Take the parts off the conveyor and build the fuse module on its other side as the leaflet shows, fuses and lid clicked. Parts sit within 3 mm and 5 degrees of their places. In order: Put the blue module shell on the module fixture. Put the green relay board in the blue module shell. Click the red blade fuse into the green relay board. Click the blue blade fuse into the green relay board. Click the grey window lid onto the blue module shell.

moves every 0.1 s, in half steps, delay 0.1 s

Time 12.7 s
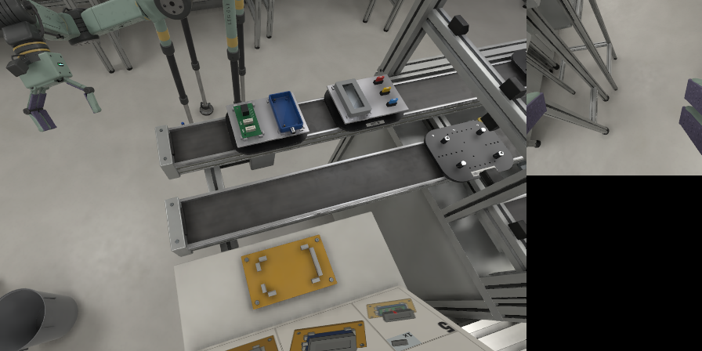C565 R392641347533568434406523476120e355659454

hold
R507498501500498500500
R520496501499492502495
R547492500499484504500
R574488502499474504500
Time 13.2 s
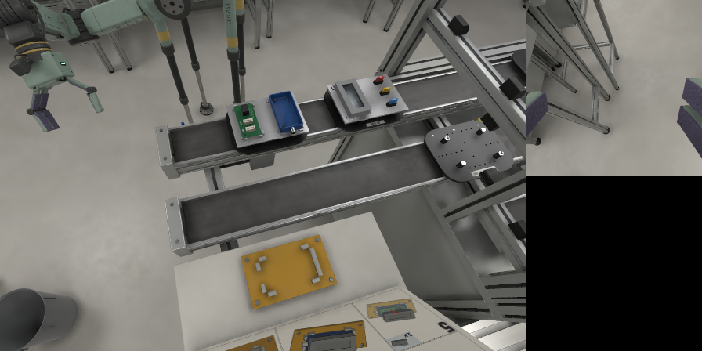C565 R397640347536568436407521470115e355658452

R597484500498466506500
R612482500496458507500
R621480502496456507500
R622480503496456507500
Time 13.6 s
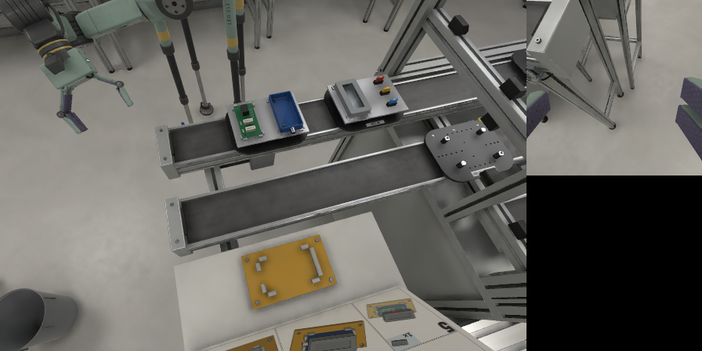C565 R420636348550569448419516444115e355653439

R620480503495456506500
R620480503495456506500
R618480502493456505500
R618480502493456505500
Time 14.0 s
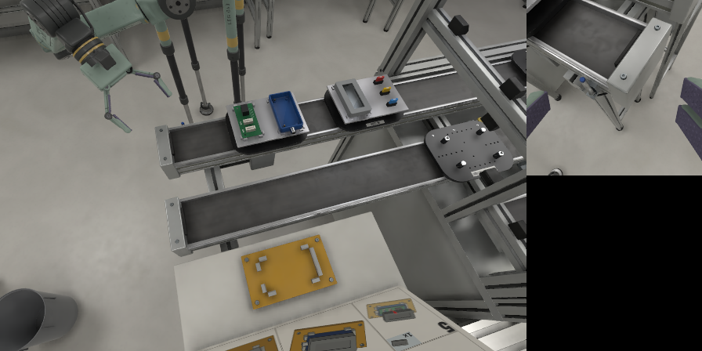C565 R443632349559571461438510423115e358647426

R621480502492456504500
R621480502492458504500e558478405
R620480503493458502500e566478409
R620480503493456502500
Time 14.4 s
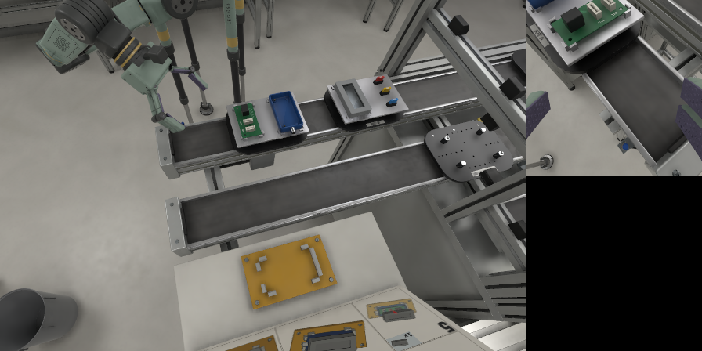C565 R473627349567571481470503405115e372639401

R621480502492456501500
R618480502490458499500
R615480502490458499500
R610482503490462499500
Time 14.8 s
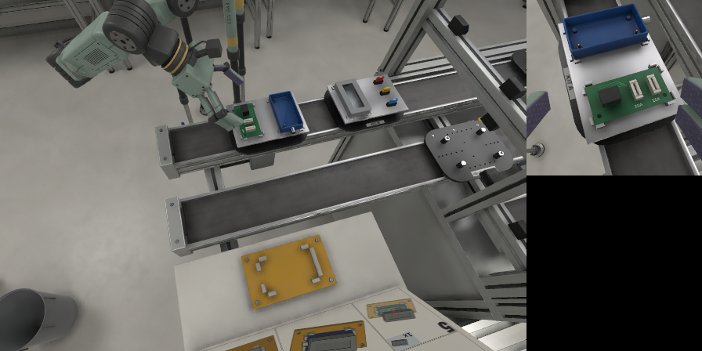C565 R498623350570572499503496400115e391632384

R598484504493466499500
R578488500494472498500
R555490499496480499500
R533494501496490499500
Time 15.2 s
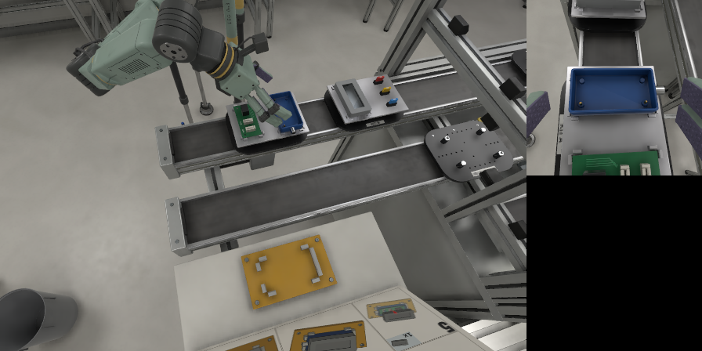C565 R516620350569572512525492403115e407628375

R517496501498496499500
hold
hold
R498500499498500499500
